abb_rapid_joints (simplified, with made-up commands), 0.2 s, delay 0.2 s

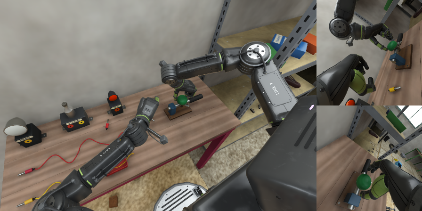R joints 110 19 -120 86 97 -104 156, 497 -183 121, 0 0 -100, -12 -99 0, 69, tips 15 5 125, 24 89 125, 6 89 126, -10 40 66, -21 39 59. L joints 68 43 -79 121 19 -40 40, 501 4 141, 56 -26 -79, -42 73 -54, 16, tips 17 -26 106, 17 -68 108, 6 -44 74, -10 -40 66, -22 -39 59. Torso joints 358. Base. Camera 108 217 737, 51 -33 -79, -51 -86 2
T_ROB_R: MoveAbsJ [110.2,18.7,-119.6,86.3,96.7,-103.7,156.4], v10, fine, tool0;
T_ROB_R: g_MoveTo 69.0;
T_ROB_R: Set_thumb [15.0,4.8,124.7];
T_ROB_R: Set_index [23.7,88.6,125.5];
T_ROB_R: Set_middle [6.5,88.8,125.5];
T_ROB_R: Set_ring [-9.6,40.2,65.6];
T_ROB_R: Set_little [-21.4,38.8,59.2];
T_ROB_L: MoveAbsJ [67.5,42.7,-78.6,121.3,19.3,-40.0,40.1], v10, fine, tool0;
T_ROB_L: g_MoveTo 15.5;
T_ROB_L: Set_thumb [17.1,-25.5,106.2];
T_ROB_L: Set_index [17.1,-68.2,107.7];
T_ROB_L: Set_middle [6.3,-43.9,74.5];
T_ROB_L: Set_ring [-9.9,-40.1,66.2];
T_ROB_L: Set_little [-21.7,-38.8,59.3];
Set_torso [358.0];
Set_base [0.0,0.0,0.0];

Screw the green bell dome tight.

T_ROB_R: MoveAbsJ [118.9,27.2,-124.5,109.5,78.8,-98.1,161.1], v500, fine, tool0;
T_ROB_R: g_MoveTo 68.9;
T_ROB_R: Set_thumb [14.9,4.1,124.7];
T_ROB_R: Set_index [23.7,88.4,125.5];
T_ROB_R: Set_middle [6.4,89.5,125.1];
T_ROB_R: Set_ring [-9.7,40.0,65.7];
T_ROB_R: Set_little [-21.0,39.1,59.3];
T_ROB_L: MoveAbsJ [67.4,42.6,-78.6,121.3,19.1,-39.9,40.1], v10, fine, tool0;
T_ROB_L: g_MoveTo 15.9;
T_ROB_L: Set_thumb [16.9,-25.9,106.0];
T_ROB_L: Set_index [17.1,-68.4,107.8];
T_ROB_L: Set_middle [6.3,-43.9,74.9];
T_ROB_L: Set_ring [-9.9,-40.4,66.1];
T_ROB_L: Set_little [-21.5,-38.8,59.3];
Set_torso [358.8];
